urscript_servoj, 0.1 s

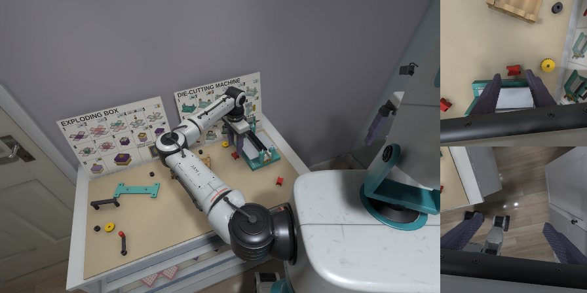R joints 123 51 -95 111 -63 102 -119, 380 -221 256, 0 0 -100, 2 -100 0, 128. L joints 89 45 -89 84 89 -91 -18, 529 269 73, 0 0 -100, 84 54 0, 53. Torso joints 348. Base. Camera -136 272 784, 68 6 -73, 3 -100 -6
servoj([2.1426, 0.8940, -1.6529, 1.9387, -1.0970, 1.7771, -2.0807]) # right
rq_move(0) # right
servoj([1.5554, 0.7803, -1.5495, 1.4719, 1.5570, -1.5800, -0.3086]) # left
rq_move(150) # left
set_torso([0.348])
set_base([0.000, 0.000, 0.0000])

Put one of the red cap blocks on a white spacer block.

servoj([1.5515, 0.7804, -1.5497, 1.4715, 1.5553, -1.5763, -0.3088]) # left
set_base([0.000, 0.000, -0.0004])
